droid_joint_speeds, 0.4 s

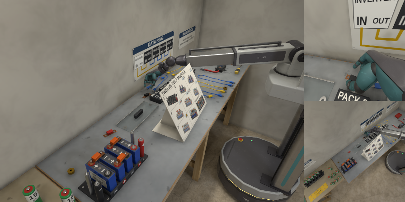R joints -25 82 274 17 -38 35, 830 446 85, -4 62 -78, 99 -7 -11, 22, tips 15 18 122, 15 74 123, 6 36 87, -8 31 78, -18 32 70. Torso joints 698. Base. Camera 132 1449 762, 46 -70 -55, -83 -55 0

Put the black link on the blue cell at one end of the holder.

[0.00, -0.04, 0.014, 0.02, 0.03, -0.03, 0.78, -0.001, -0.007, 0.002, -0.001, 0.018, 0.001, 0.000, 0.004, 0.003, -0.002, 0.001, 0.003, 0.000, 0.000, 0.000, 0.000, 0.000, 0.000, 0.000]
